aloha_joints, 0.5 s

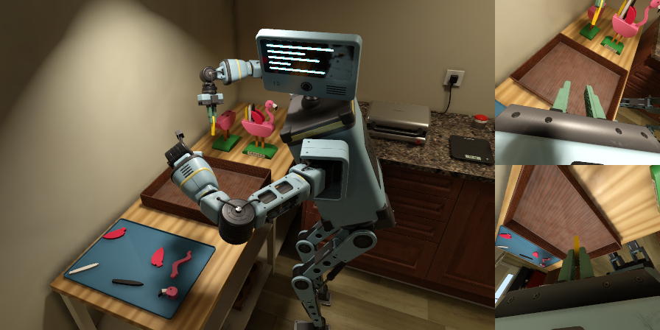R joints 134 38 -105 76 -49 85 74, 557 -193 278, -15 42 -90, -65 -73 -23, 9. L joints 112 59 -75 104 121 -61 142, 520 173 291, 15 -75 -64, -98 -19 0, 27. Torso joints 426. Base. Camera 55 1179 1010, 20 -80 -56, -97 -22 -3
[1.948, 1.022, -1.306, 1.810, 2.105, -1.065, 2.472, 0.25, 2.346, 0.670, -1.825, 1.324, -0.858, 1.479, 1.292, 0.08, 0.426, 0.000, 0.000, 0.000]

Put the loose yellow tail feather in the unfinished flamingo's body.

[1.951, 1.022, -1.310, 1.812, 2.103, -1.064, 2.474, 0.25, 2.455, 0.789, -1.925, 1.216, -0.949, 1.594, 1.611, 0.00, 0.426, 0.000, 0.000, 0.000]
